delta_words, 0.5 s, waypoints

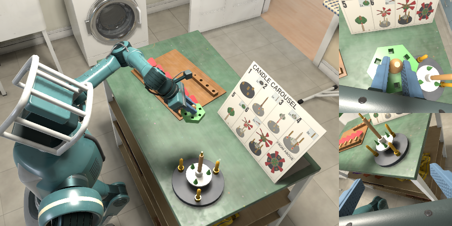R 13 965 296, 37 50 78, 76 31 -57, 110. L 84 898 762, 64 77 5, 7 1 -100, 20. Base. Camera 1180, 0 77 64, 100 0 0

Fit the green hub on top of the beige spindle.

R right 0 L right 1 up 6 near 203 cw 18 close 20
